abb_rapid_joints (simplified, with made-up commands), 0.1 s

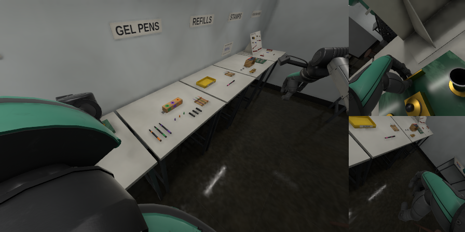R joints 81 -5 -21 26 14 -68 9, 727 -92 268, 0 -1 -100, 100 9 0, 26, tips 16 19 107, 16 76 108, 6 43 75, -10 40 66, -22 39 60. L joints 59 52 118 34 -93 -111 162, 109 675 48, -5 -5 -100, 26 96 -6, 0, tips 15 -40 124, 23 -54 125, 6 -54 125, -10 -43 56, -22 -42 51. Torso joints 361. Base. Head 35 42. Camera 80 48 574, 59 43 -68, 57 -82 -2
T_ROB_R: MoveAbsJ [81.1,-5.1,-20.9,26.3,14.1,-68.1,9.3], v10, fine, tool0;
T_ROB_R: g_MoveTo 26.2;
T_ROB_R: Set_thumb [16.0,18.5,106.7];
T_ROB_R: Set_index [16.1,76.0,108.0];
T_ROB_R: Set_middle [6.2,43.4,74.6];
T_ROB_R: Set_ring [-10.0,40.2,66.1];
T_ROB_R: Set_little [-21.5,39.3,59.6];
T_ROB_L: MoveAbsJ [58.6,51.7,117.9,34.3,-93.2,-111.3,162.5], v10, fine, tool0;
T_ROB_L: g_MoveTo 0.0;
T_ROB_L: Set_thumb [15.2,-40.4,123.7];
T_ROB_L: Set_index [23.1,-54.5,125.5];
T_ROB_L: Set_middle [5.6,-53.6,124.6];
T_ROB_L: Set_ring [-10.0,-42.9,56.0];
T_ROB_L: Set_little [-22.2,-42.1,51.2];
Set_torso [360.5];
Set_base [0.0,0.0,0.0];
Set_head [35.0,41.9];

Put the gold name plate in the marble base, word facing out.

T_ROB_R: MoveAbsJ [81.4,-5.2,-20.9,25.8,14.1,-67.9,9.2], v20, fine, tool0;
T_ROB_R: g_MoveTo 26.8;
T_ROB_R: Set_thumb [16.0,18.4,106.8];
T_ROB_R: Set_index [15.8,76.1,108.0];
T_ROB_R: Set_middle [6.2,43.1,74.1];
T_ROB_R: Set_ring [-10.1,40.3,65.6];
T_ROB_R: Set_little [-21.3,39.3,59.7];
T_ROB_L: MoveAbsJ [57.8,52.6,119.0,33.2,-92.5,-111.2,162.0], v50, fine, tool0;
T_ROB_L: Set_thumb [16.7,-58.1,116.1];
T_ROB_L: Set_index [21.5,-45.9,122.2];
T_ROB_L: Set_middle [5.8,-44.1,120.0];
T_ROB_L: Set_ring [-10.3,-42.2,56.3];
T_ROB_L: Set_little [-21.7,-41.7,51.1];
Set_head [35.0,41.8];
